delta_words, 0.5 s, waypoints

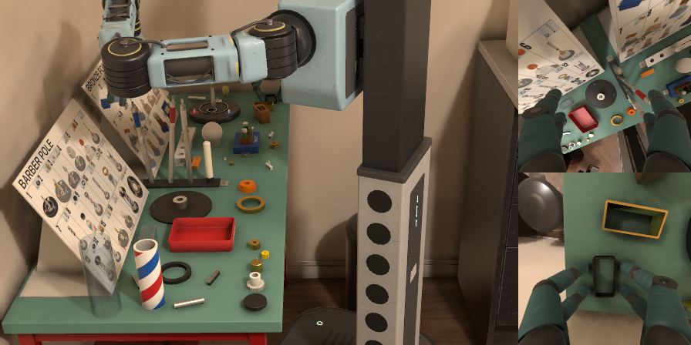R -7 891 2205, 0 100 0, -100 0 -8, 42, tips 19 -29 131, 19 29 131, -19 29 131, -19 -29 131. L -320 624 1623, 0 100 0, 54 0 84, 112, tips 19 66 131, 19 -66 131, -19 -66 131, -19 66 131. Base. Camera 906, -2 47 88, 100 5 0

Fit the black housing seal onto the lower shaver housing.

R down 1 tipaway 0 close 11t500505500i500495500m500495500r500505500 L right 0 tipaway 0i500500500r500500500 B500500500
